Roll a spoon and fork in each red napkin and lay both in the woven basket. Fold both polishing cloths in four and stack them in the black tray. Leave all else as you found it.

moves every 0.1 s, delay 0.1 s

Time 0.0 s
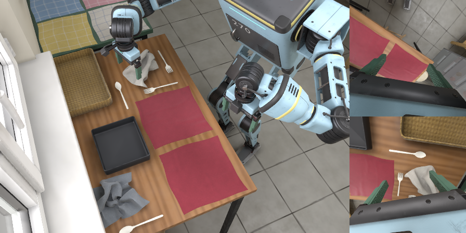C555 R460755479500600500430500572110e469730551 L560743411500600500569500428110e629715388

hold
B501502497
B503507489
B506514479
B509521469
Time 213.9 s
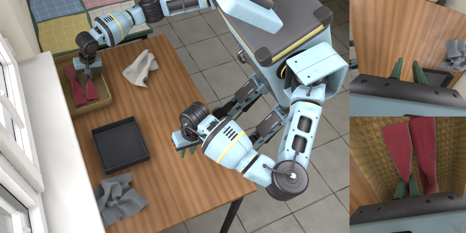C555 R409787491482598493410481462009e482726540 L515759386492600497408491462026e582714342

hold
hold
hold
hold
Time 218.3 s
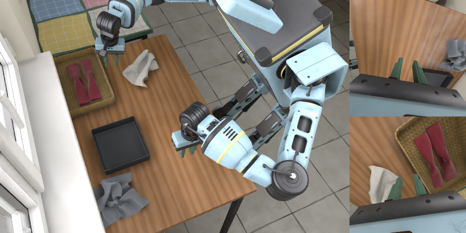C555 R440762492490599497401490496030e484719561 L515759386492600497408491462026e582714342

R539500495501516495500
R538500494500517495497
R537501494500517496500
R536501494500516496500
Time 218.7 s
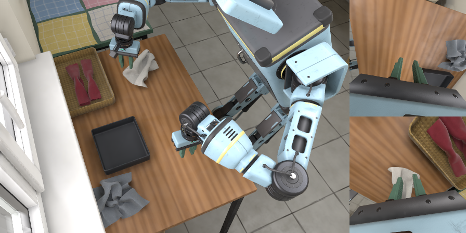C555 R457762490495600499402496520027e485721563 L515759386492600497408491462026e582714342

R530500494500513496500
R522500495501510497500
R512500496
R504500498500502499500
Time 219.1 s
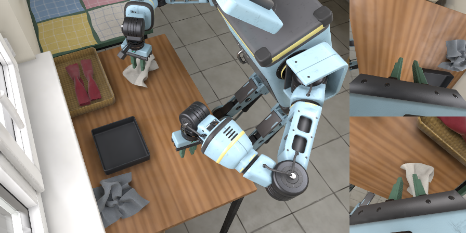C555 R468762488499600500407499538027e485723562 L515759386492600497408491462026e582714342

R500500500
hold
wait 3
R500499500
hold
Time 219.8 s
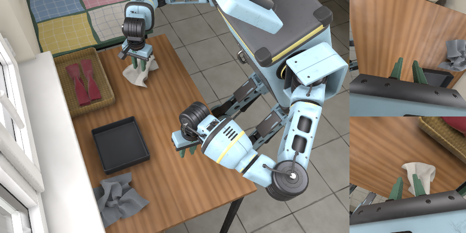C555 R468762487500600500408500538027e485724562 L515759386492600497408491462026e581714342

hold
hold
B500499500
B499495500
B498488500
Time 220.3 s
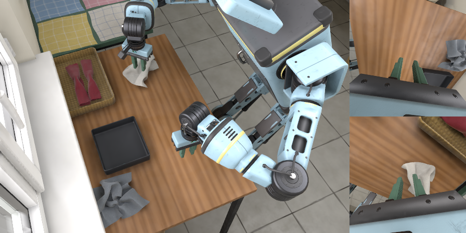C555 R468761488500600500408500538027e485723562 L515759386492600497408491462026e581714342

B497482500
B496476500
B495472499
B495469499
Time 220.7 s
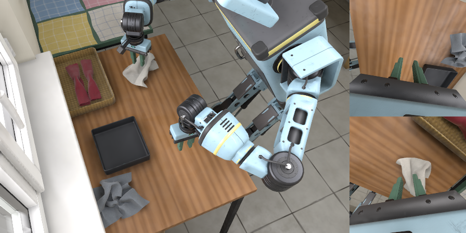C555 R467761496500600500408500538027e484723569 L513759395492600497408491462026e580714349

B494466500
B494464500
B494464500
B494465499
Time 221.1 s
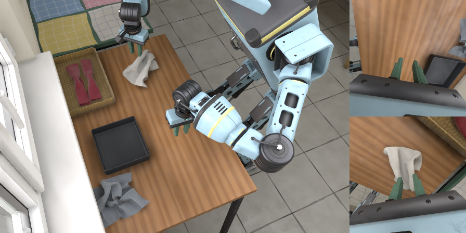C555 R463761511500600500408500538027e480723583 L510759410492600497408491462026e576714363

B494467500
B495470500
B496474500
B497478499
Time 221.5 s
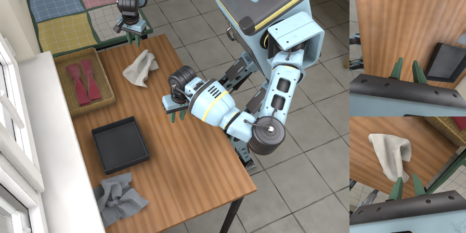C555 R460761525500600500408500538027e477723598 L506759423492600497408491462026e573714377

B497484499
B498490500
hold
hold
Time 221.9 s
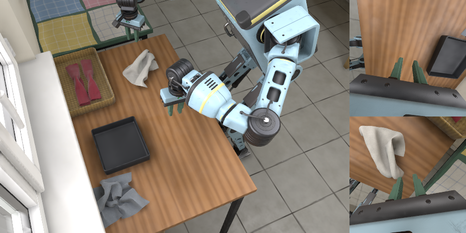C555 R459761531500600500408500538027e476723605 L505759430492600496408491462026e571714385

hold
hold
hold
R501500500500502500500 L495500510
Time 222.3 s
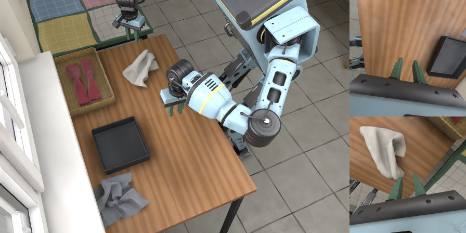C555 R459761530500600500408500538027e476723605 L505759429492600497408491462026e571714385

R502500500500503500500e499495502 L489501521500500499500
R503501501500505500500 L482503533501500498500
R504500502500507500500 L478505540501500498500
R506501501500507500500 L476507544501500498500
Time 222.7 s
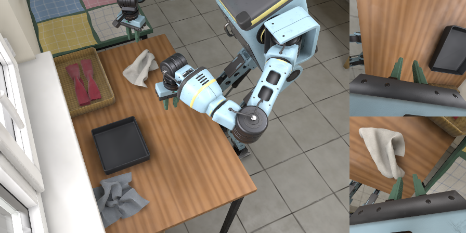C555 R460761531500600500410500544027e475722606 L499760440494600498408493462026e563715389

R508501501500507500500 L477509543501499498500
R509501501500507500500 L477511542501499498500e464503530
R509501501500507499500 L476512541500500498503e466503532
R510501501500508499500 L476512540500500499500
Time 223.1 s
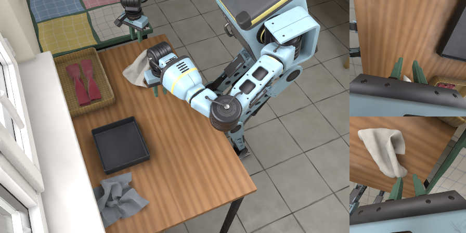C555 R463762531499600500415499553027e476723607 L489764458497600499408497461027e546718401

R512501501500510500500 L477513540501500499500
R514501500500512500500e501497505 L477516539501500499500
R515502500500513500500e500492504 L477519537501500499500
R513502500500511500500e500494503 L481518530
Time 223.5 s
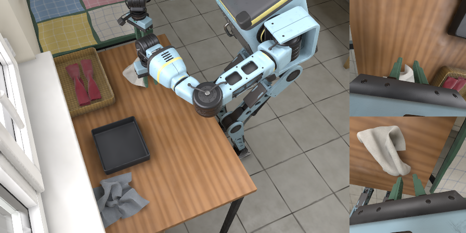C555 R468762531500600500425500566027e476723608 L479770475500600499408499461029e533721416

R511501500500509500500 L486514522
L492508511
R502500500
hold
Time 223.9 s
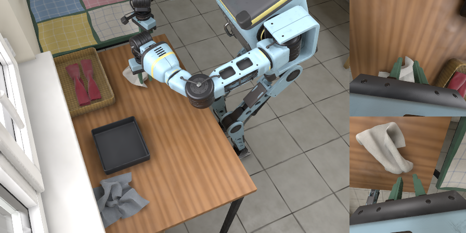C555 R472763531499600500432500573027e476722608 L474775483500600500408500461029e528723427

L500500500
L500502501500500500497
L499514506
L498527511
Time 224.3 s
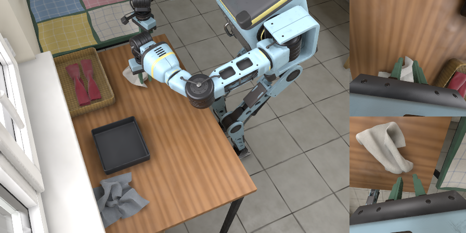C555 R472763531500600500432500573027e476722608 L474776483500600500408500461026e528723427

L498531510
L499525504
L499516500
L499509500
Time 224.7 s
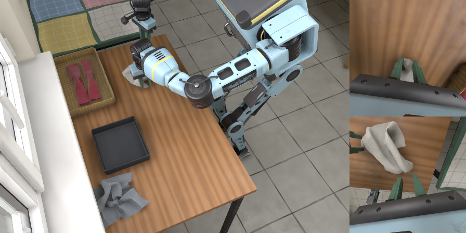C555 R472763532500600500432500573027e476722608 L473788486500600500408500461026e528729431

hold
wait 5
L500501499
hold
hold
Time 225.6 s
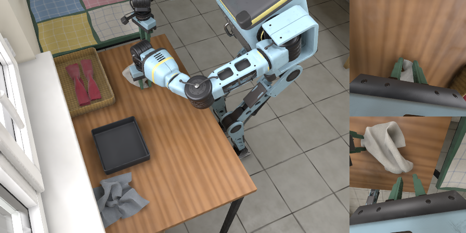C555 R472763531500600500432500573027e476722608 L473789486500600500408500461026e528730432

hold
L500501500500500500492
hold
hold
L500501500500500499497
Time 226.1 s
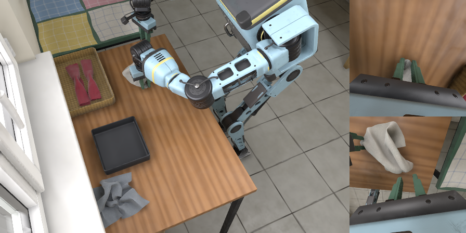C555 R472763531500600500432500573027e476722608 L473789486499600500408499461018e528730431

hold
hold
hold
L501501500500500500494
hold
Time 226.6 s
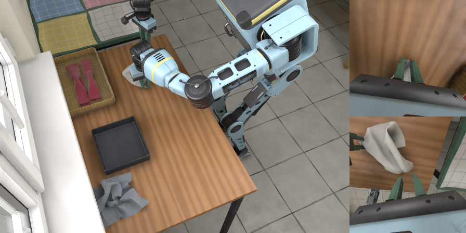C555 R472763531500600500432500573027e476722608 L473789486500600500408500461015e528730432

L500501500
hold
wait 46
L500501500500500500495
L500501500500500500495
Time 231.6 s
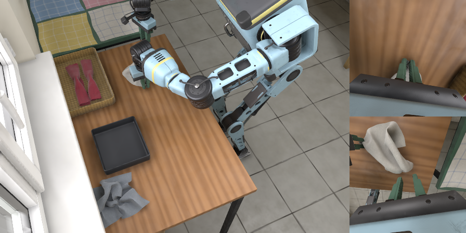C555 R472763531500600500432500573027e476722608 L473789486500600500408500461009e528730432

hold
hold
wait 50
R506504494500505500500 L503494494
R512508487500509500500 L507488487
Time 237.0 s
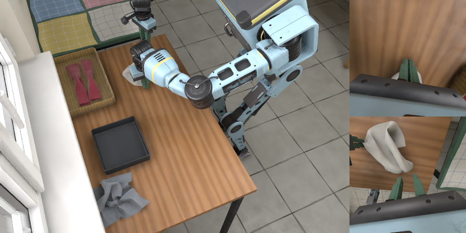C555 R472763531500600500432500573027e476722608 L473789486500600500408500461002e528730432

R517510480500512499500 L511486478
R520511476500514499497 L515488472e513493470
R521511476500515500500 L518492468e517494467
R520510478500514500500e496506477 L518496467e519497468
